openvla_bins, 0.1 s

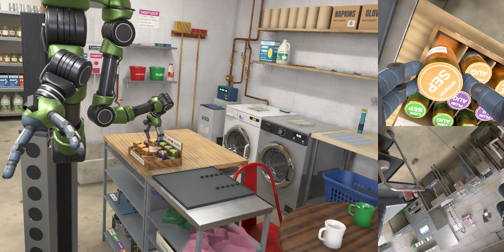R -284 63 644, 26 77 -59, 93 -35 -5, 126, tips 0 -75 146, 12 74 147, -12 74 147. L -194 79 1799, -6 97 23, -80 -19 58, 41, tips 0 29 145, 12 -29 146, -12 -28 146. Base. Camera 1549, 8 -96 -25

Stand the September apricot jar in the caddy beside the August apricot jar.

128 128 128 128 128 128 255 128 128 128 128 128 128 128 128 128 128 128 128 128 128 128 53 128 128 128 128 128 128 128 128 128 128 128 128
